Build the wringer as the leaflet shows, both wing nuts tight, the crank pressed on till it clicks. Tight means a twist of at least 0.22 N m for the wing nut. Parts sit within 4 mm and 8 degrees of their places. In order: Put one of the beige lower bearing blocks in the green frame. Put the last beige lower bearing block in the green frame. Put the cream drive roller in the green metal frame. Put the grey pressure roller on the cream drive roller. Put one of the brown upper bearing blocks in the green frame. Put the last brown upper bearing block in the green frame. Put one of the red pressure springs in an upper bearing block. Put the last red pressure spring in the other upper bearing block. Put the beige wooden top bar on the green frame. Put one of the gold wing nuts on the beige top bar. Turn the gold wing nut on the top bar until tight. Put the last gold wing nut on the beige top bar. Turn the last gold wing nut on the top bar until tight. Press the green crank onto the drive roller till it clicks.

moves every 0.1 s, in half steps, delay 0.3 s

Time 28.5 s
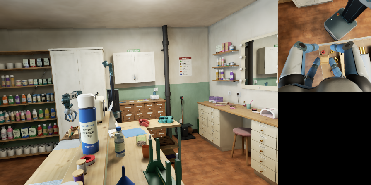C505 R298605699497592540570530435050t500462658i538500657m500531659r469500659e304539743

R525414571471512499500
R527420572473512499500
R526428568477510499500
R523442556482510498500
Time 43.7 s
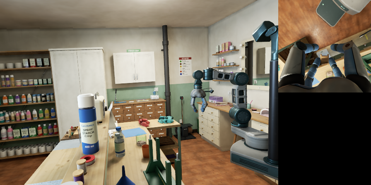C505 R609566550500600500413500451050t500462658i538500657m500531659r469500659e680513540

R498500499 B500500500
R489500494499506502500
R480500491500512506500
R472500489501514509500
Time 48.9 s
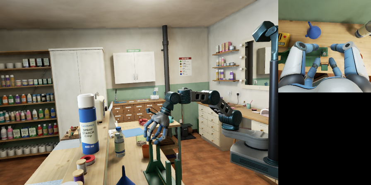C505 R513587469447584488542539582050t500462658i538500657m500531659r469500659e613538506

R508536503494498523500
R504546501497500516500
R500554500
R500556500
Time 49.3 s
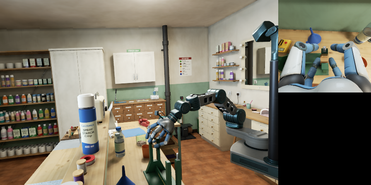C505 R515591469427567483530553579050t500462658i538500657m500531659r469500659e626538511

R500550500
R500544500
R500532500
R500524500
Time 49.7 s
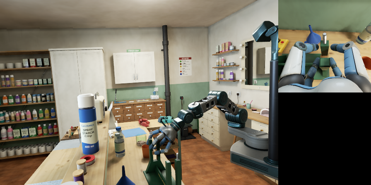C505 R515602469423561482526556579050t500462658i538500657m500531659r469500659e627541511

R500514500
R500508500
hold
hold
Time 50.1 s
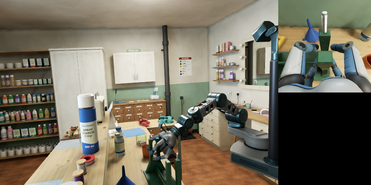C505 R515609469423561482526556579050t500462658i538500657m500531659r469500659e626544510

hold
Rm500503499r497500499
hold
Rm500503499r497500499
Rm500504500r496500500
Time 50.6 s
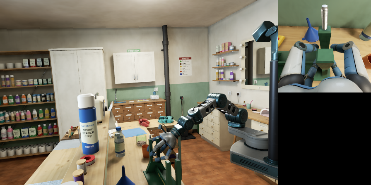C505 R515610469423561482526556579050t500462658i538500657m500531659r469500659e625544510

Rm500506500r494500500
hold
Rm500504500r496500500
hold
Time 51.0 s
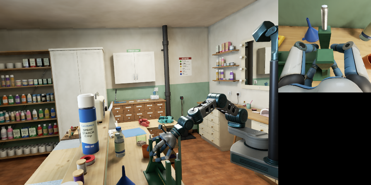C505 R515610469423561482526556579054t500462658i538500657m500534658r465500658e625544510

hold
R500496500t500499499i501500500m500500499r501500499
R500488500
R500472500t500499500
R502456501
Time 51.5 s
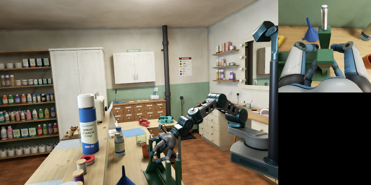C505 R515610469423561482526556579060t500462658i538500657m500540658r460500658e625544510

R500438500501500498500
R498428499502500494500
R496426501503500486500
R494428500506500477500
